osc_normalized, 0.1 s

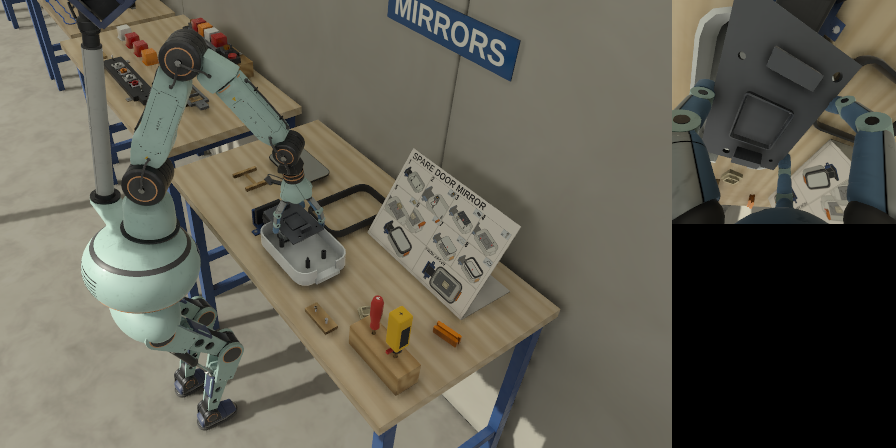R 307 -245 109, 12 -3 -99, 99 -8 12, 120, tips 0 -84 144, 45 30 147, -56 33 148. Base. Camera -457 -1350 1241, 48 59 -65, 79 -61 2

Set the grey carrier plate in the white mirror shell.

[-0.009, -0.062, -0.058, 0.014, 0.021, 0.002, -0.47, 0.000, 0.000, 0.000, 0.000, 0.000, 0.000, 0.000, 0.000, 0.000, 0.000, 0.000, 0.000]
